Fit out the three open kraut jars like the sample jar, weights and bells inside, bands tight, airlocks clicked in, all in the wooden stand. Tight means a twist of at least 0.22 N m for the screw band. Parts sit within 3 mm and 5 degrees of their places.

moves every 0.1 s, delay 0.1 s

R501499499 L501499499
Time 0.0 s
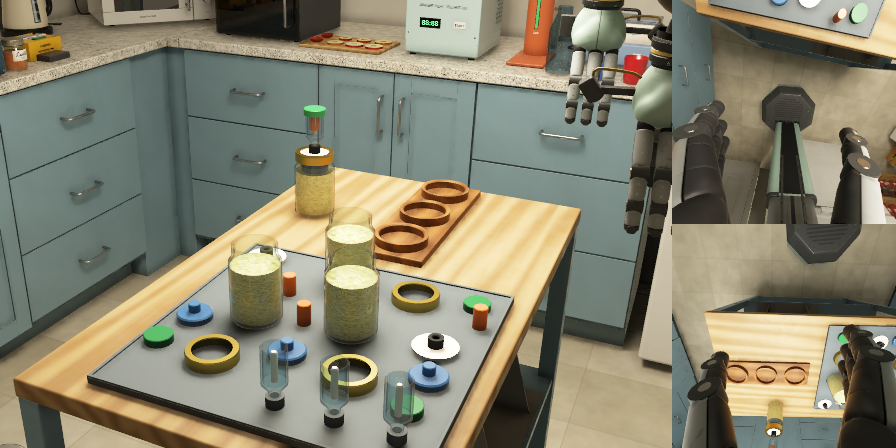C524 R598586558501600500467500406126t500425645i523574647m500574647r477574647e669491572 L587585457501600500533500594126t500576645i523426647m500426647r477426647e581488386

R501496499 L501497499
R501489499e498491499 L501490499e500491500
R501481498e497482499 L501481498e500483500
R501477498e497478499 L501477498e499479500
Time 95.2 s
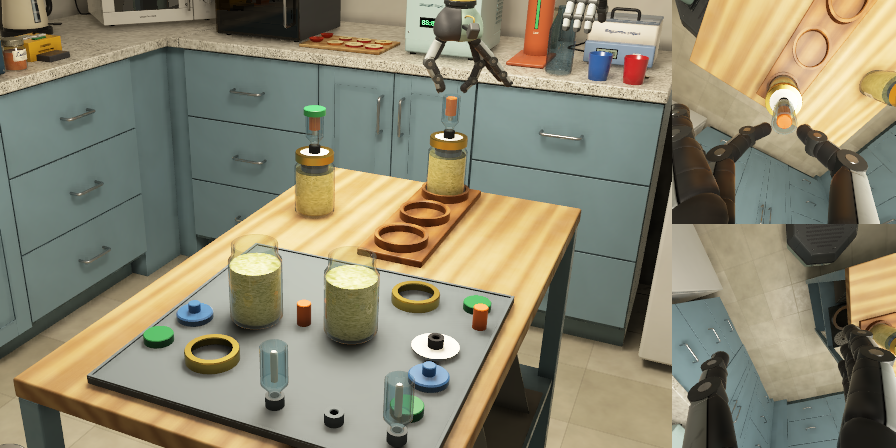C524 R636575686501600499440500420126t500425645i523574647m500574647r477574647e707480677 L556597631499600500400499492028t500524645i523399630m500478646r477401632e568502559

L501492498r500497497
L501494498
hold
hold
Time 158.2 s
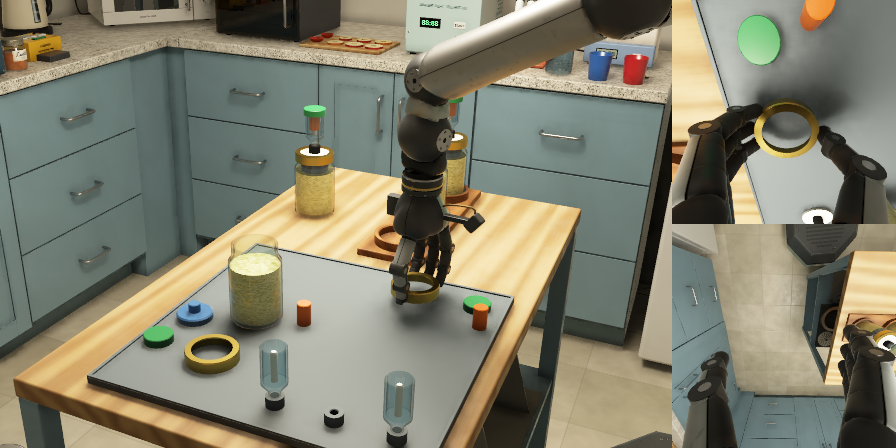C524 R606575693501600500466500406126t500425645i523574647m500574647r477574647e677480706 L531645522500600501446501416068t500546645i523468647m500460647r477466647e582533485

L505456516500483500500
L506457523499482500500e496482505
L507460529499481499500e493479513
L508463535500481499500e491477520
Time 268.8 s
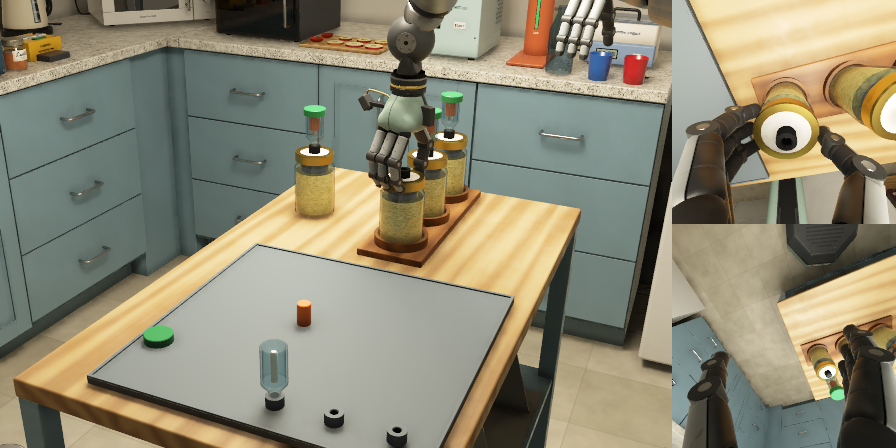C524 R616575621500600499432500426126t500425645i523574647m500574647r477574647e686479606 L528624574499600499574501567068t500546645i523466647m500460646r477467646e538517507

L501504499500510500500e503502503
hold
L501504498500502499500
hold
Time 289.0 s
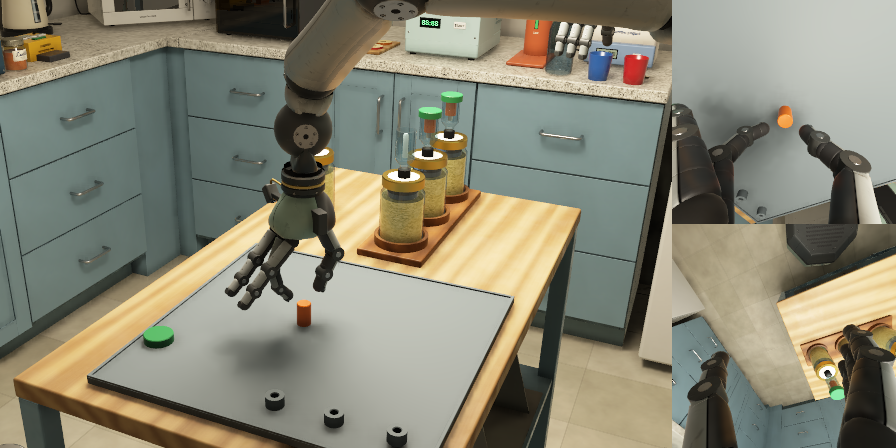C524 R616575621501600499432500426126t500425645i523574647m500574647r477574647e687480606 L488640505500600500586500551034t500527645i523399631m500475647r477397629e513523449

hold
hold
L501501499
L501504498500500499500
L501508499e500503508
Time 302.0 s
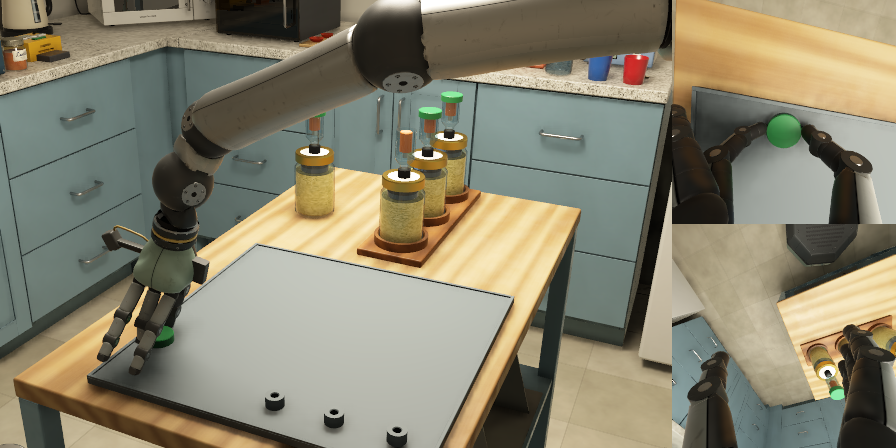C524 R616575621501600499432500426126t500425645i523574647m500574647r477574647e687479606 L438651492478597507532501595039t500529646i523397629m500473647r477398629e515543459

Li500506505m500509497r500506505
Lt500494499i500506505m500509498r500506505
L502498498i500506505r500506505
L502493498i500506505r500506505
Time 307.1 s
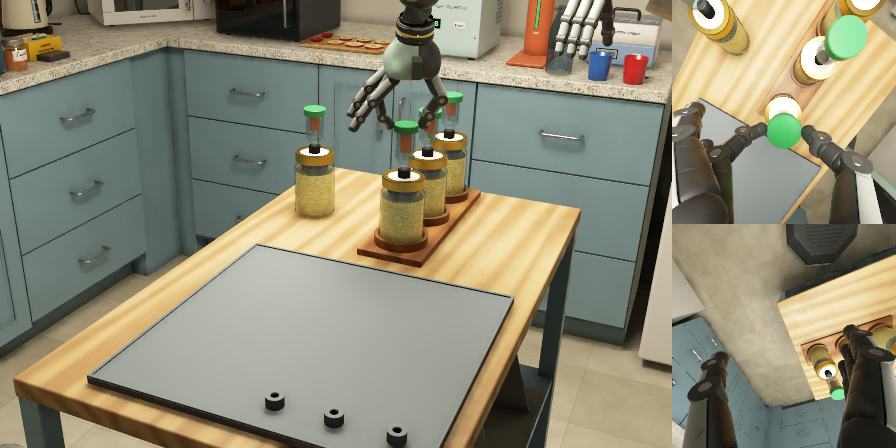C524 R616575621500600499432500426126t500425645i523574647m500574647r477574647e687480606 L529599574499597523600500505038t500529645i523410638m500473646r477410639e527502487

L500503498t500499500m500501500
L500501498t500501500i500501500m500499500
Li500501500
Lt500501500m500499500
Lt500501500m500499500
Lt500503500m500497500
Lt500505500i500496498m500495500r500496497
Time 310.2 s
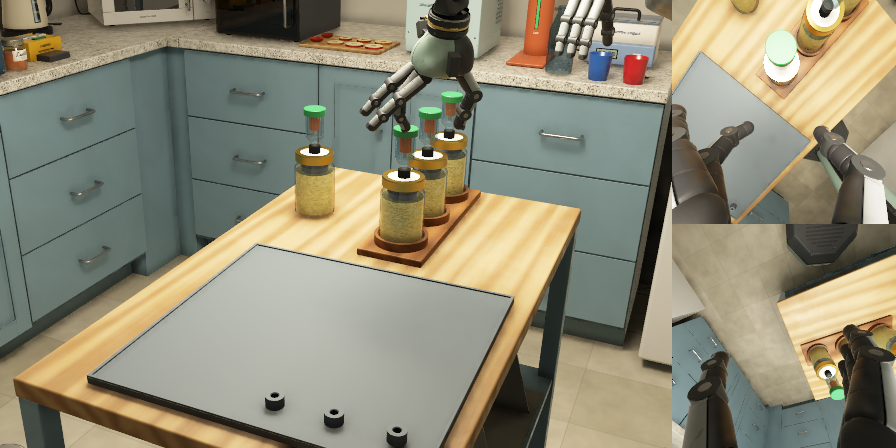C524 R616575621501600499432500426126t500425645i523574647m500574647r477574647e686480606 L537592550496597522598500520069t500544645i523398629m500457647r477397629e521496466

done
